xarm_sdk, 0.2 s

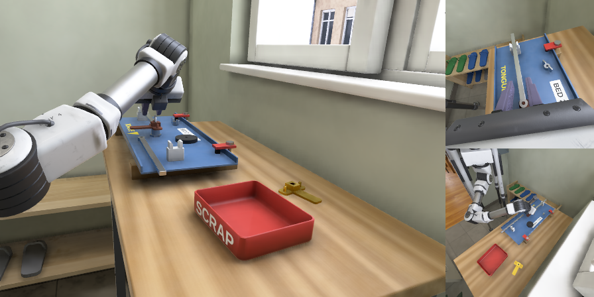R 636 273 57, -28 72 -63, 93 36 0, 25. Camera 789 -559 213, 4 96 -29, 100 -3 5
arm.set_servo_cartesian([635.7, 273.3, 57.2, 179.9, -50.6, 111.0])
arm.set_gripper_position(194)

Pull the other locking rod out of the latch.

arm.set_servo_cartesian([634.9, 272.7, 45.2, 180.0, -50.6, 110.9])
